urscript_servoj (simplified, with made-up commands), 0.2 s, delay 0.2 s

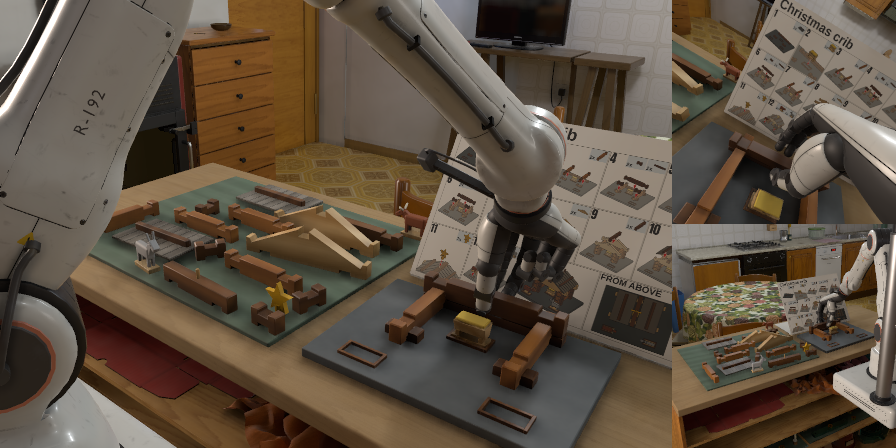R joints 24 24 107 44 32 -73, 661 -145 59, -1 16 -99, 100 1 -1, 33, tips 21 40 177, 34 93 178, 9 94 178, -14 58 86, -31 57 78. Torso joints 474. Base. Camera -101 -455 502, 72 57 -39, 62 -78 1
servoj([0.4197, 0.4118, 1.8692, 0.7695, 0.5619, -1.2670])
rq_move(194)
set_thumb([0.021, 0.040, 0.177])
set_index([0.034, 0.093, 0.178])
set_middle([0.009, 0.094, 0.178])
set_ring([-0.014, 0.058, 0.086])
set_little([-0.031, 0.057, 0.078])
set_torso([0.474])
set_base([0.000, 0.000, 0.0000])

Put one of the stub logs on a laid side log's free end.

servoj([0.4160, 0.3688, 1.8636, 0.6915, 0.5954, -1.1945])
rq_move(170)
set_thumb([0.021, 0.032, 0.177])
set_index([0.034, 0.101, 0.178])
set_middle([0.009, 0.102, 0.178])
set_ring([-0.014, 0.056, 0.092])
set_little([-0.030, 0.056, 0.084])
set_base([0.000, 0.000, -0.0003])
